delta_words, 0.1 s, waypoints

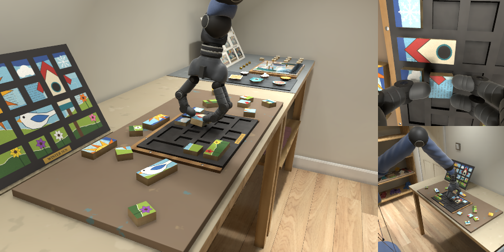R 40 334 886, -13 99 -8, 90 9 -43, 29, tips 0 -26 159, 15 25 160, -15 25 160. Base. Camera 1190, 1 38 93, 100 -3 0

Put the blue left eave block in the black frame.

R right 2 down 8 away 2 close 15t500503499i500497499m500497499 B500500500
